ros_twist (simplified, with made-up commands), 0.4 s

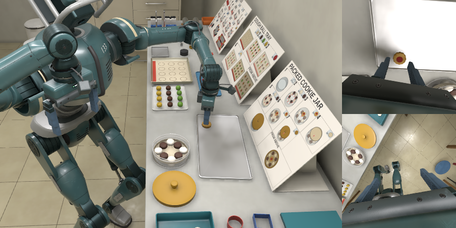R 324 -231 330, 0 0 -100, 0 -100 0, 110. L 410 308 46, -1 1 -100, 42 -91 -1, 48. Base. Camera 888 -596 821, -47 65 -60, 80 60 1

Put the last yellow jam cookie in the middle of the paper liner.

right_twist: {linear: {x: 0.000, y: 0.000, z: 0.000}, angular: {x: 0.00, y: 0.00, z: 0.00}}
right_gripper: {position: 0.110}
left_twist: {linear: {x: 0.002, y: -0.003, z: -0.060}, angular: {x: -0.02, y: -0.01, z: 0.00}}
left_gripper: {position: 0.048}
cmd_vel: {linear: {x: 0.000, y: 0.000}, angular: {z: 0.000}}
